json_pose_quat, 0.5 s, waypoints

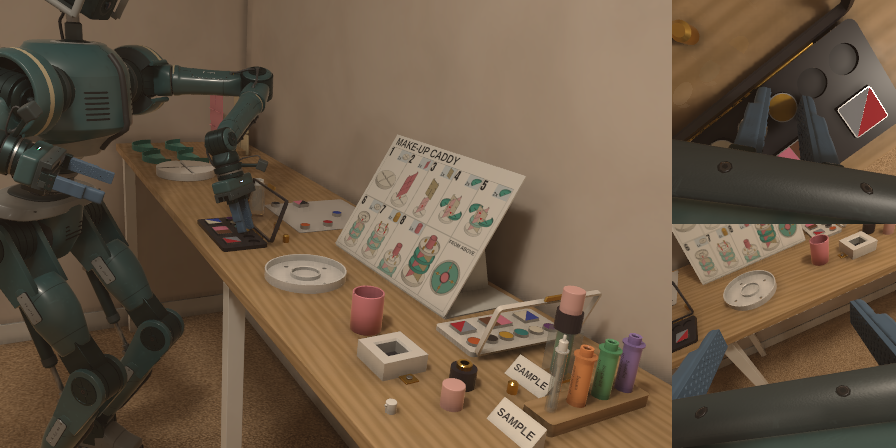R 385 -404 225, 83 44 -35, 47 -88 -1, 110. L 439 62 26, 34 -3 -94, -10 -99 0, 25. Base. Camera 1028 -1266 509, -25 92 -31, 96 28 7
{"right": {"position": [0.385, -0.404, 0.225], "rotation": [0.142, -0.797, -0.196, -0.554], "gripper": 0.110}, "left": {"position": [0.439, 0.062, 0.026], "rotation": [0.009, 0.984, -0.050, 0.172], "gripper": 0.025}, "base": [0.000, 0.000, 0.000]}

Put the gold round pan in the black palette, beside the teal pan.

{"left": {"position": [0.438, 0.062, 0.024], "gripper": 0.040}}
